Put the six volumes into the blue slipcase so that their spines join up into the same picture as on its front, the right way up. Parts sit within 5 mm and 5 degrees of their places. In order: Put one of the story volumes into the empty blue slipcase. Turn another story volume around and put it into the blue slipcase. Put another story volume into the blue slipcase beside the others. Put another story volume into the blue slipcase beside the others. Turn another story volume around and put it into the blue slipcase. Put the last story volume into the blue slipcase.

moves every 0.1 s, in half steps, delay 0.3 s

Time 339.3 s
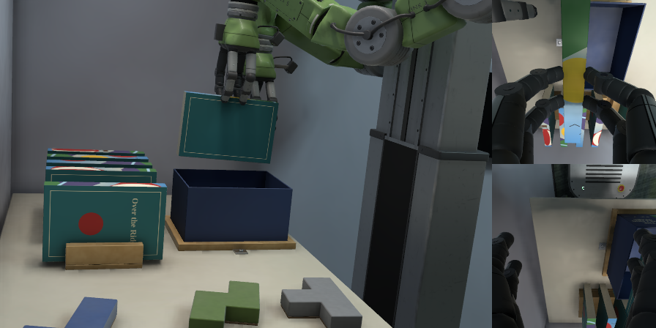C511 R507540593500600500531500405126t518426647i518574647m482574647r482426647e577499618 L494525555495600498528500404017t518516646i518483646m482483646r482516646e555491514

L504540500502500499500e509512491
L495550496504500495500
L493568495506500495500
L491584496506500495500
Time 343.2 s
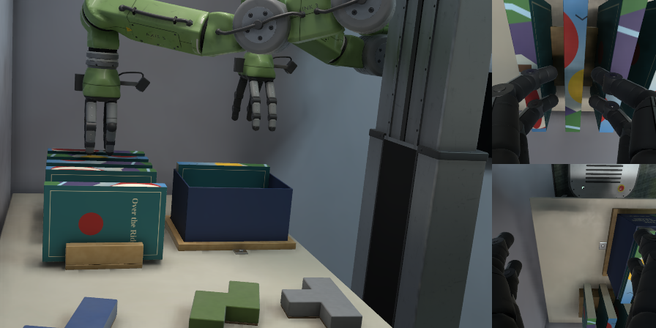C511 R507540593500600500531500405126t518426647i518574647m482574647r482426647e577499618 L433553544500600500527500404036t518526646i518474646m482474646r482526646e507491524

L500520500t500496500i500505500m500505500r500496500
L502520499r500496500
L502516499t500496500i500505500m500505500r500496500
L502508499t500496500i500505500m500505500r500496500
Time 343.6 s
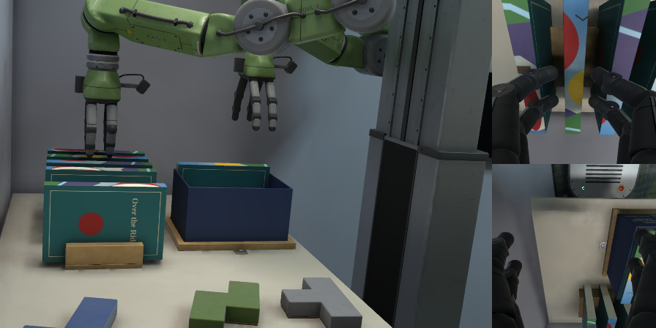C511 R507540593500600500531500405126t518426647i518574647m482574647r482426647e577499618 L433555544500600500527500404034t518525646i518475646m482474646r482525646e507491524

L504504498t500496500i500505500m500505500r500496500
Lt500496500i500505500m500505500r500496500
Lt500501500i500499500m500500501r500496500
Lt500496499i500508498m500507498r500493498
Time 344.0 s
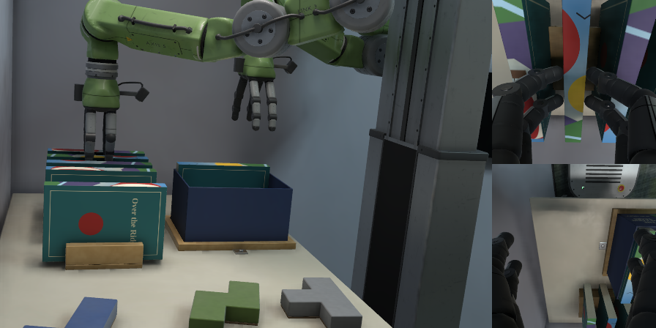C511 R507540593500600500531500405126t518426647i518574647m482574647r482426647e577499618 L432558544500600500527500404023t518520646i518481647m482481646r482521646e507492524

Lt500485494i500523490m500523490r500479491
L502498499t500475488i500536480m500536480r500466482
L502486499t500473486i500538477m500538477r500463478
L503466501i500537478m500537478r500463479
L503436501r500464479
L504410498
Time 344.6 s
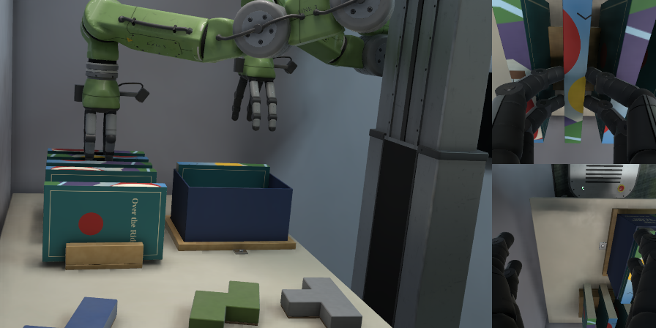C511 R507540593500600500531500405126t518426647i518574647m482574647r482426647e577499618 L433558544500600500527500404018t518518646i518484646m482484646r482518646e507492524

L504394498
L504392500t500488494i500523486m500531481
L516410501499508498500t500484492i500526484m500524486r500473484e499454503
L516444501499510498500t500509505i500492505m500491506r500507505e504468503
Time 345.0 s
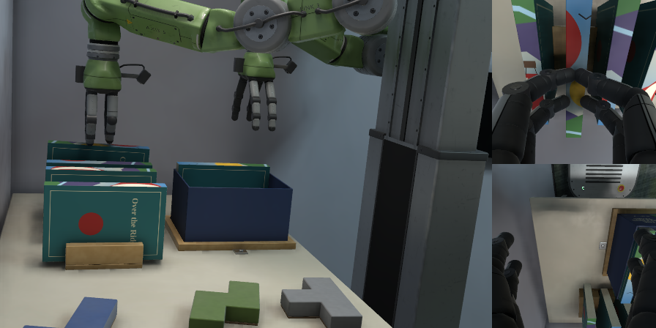C511 R507540593500600500531500405126t518426647i518574647m482574647r482426647e577499618 L433547544500600500527500404000t518506641i518496641m482489644r482515645e507489523

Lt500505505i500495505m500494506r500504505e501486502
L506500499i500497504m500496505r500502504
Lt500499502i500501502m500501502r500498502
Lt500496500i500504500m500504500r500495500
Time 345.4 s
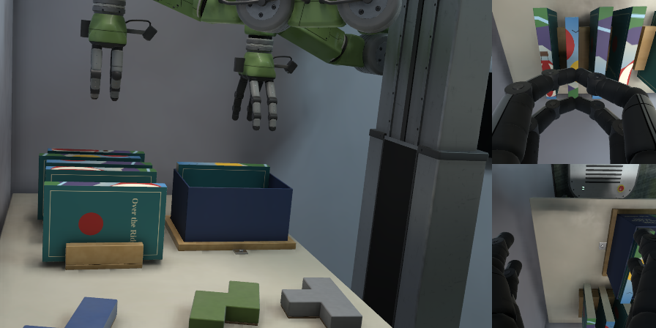C511 R507540593500600500531500405126t518426647i518574647m482574647r482426647e577498618 L434528544499600500523500403000t518507643i518496643m482496642r482508643e507481524

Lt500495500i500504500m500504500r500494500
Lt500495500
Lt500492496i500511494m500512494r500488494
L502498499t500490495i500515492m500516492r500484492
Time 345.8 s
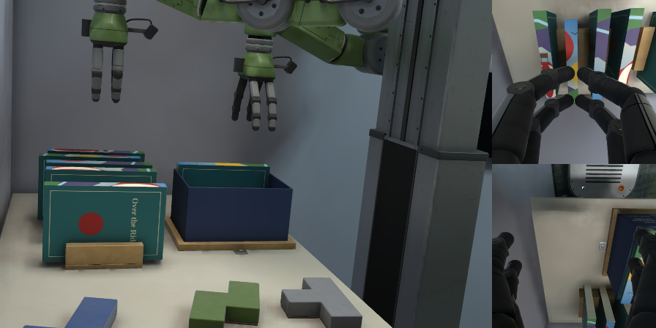C511 R507540593500600500531500405126t518426647i518574647m482574647r482426647e577498618 L435528544500600500523500403000t518510647i518493647m482493647r482509647e508481524

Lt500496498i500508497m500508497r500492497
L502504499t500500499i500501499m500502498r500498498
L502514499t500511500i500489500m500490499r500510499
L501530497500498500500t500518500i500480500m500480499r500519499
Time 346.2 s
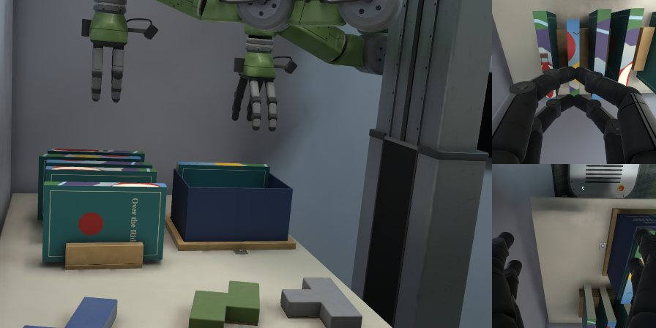C511 R507540593500600500531500405126t518426647i518574647m482574647r482426647e577498618 L435528545500600500523500403000t519506646i518495646m482495647r482506647e507481524

L501546497t500517500i500480500m500480500r500519500
L499560498501496502500t500510500i500487500
L499570498501496502500i500494500
L498568496501496502500m500499500
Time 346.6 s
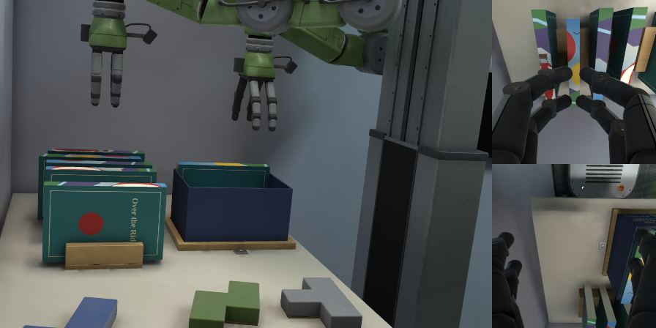C511 R507540593500600500531500405126t518426647i518574647m482574647r482426647e577498618 L434532544500600500523499403015t518517646i518486646m482486646r482514646e507482524

L499558498
L499542498500498500500
L502526499
L502510499
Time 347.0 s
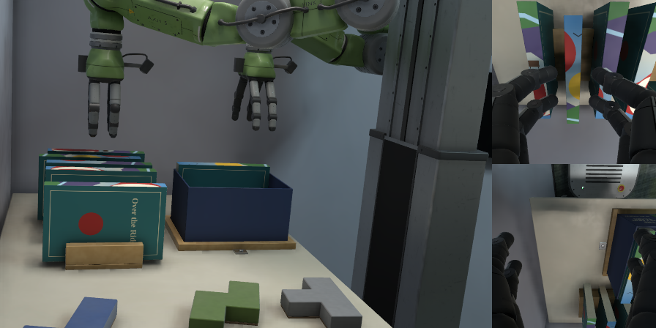C511 R507540593500600500531500405126t518426647i518574647m482574647r482426647e577498618 L434546544500600500526500403037t518527646i518474646m482473646r482527646e508489523

L504502498501500502500
hold
hold
L502498499
